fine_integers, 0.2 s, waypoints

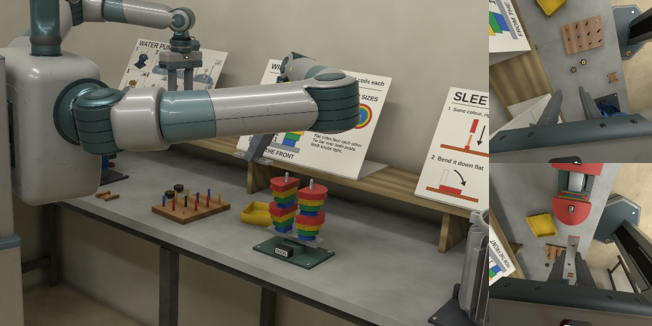R 538 -116 231, -12 44 -89, -97 -26 0, 23. L 592 325 263, 0 0 -100, -100 -8 0, 43. Base. Camera -483 -1404 707, 58 76 -29, 80 -60 5
53771,-11575,23086,-22239,17086,5350,2295,59163,32487,26292,23107,-21246,41,4253,0,0,0

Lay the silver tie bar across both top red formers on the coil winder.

58181,-22370,24086,-22177,17168,5284,0,59145,32501,26185,23217,-21188,-31,4253,35,65,-6
